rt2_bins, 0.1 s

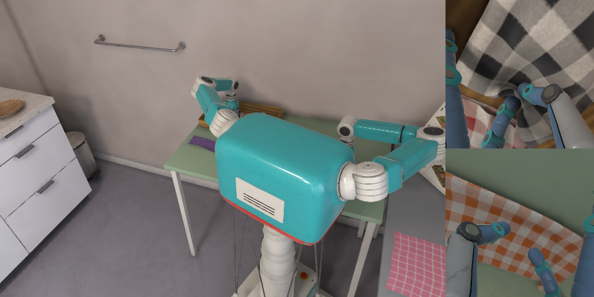R 364 -81 81, 3 0 -100, 2 100 0, 32, tips 0 -23 123, 94 0 110, 0 22 123, -96 0 108. L 467 616 22, -1 4 -100, -24 97 5, 0, tips 0 6 123, 84 0 118, 0 -7 124, -86 0 117. Base. Camera -739 -462 1095, 56 55 -62, 64 -76 -9

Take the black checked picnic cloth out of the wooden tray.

0 128 128 128 128 128 128 190 128 128 128 128 128 128 128 128 128 128 128 128 128 128 132 130 128 128 255 128 130 130 127 128 128 128 126 130 128 128 128 128 128 128
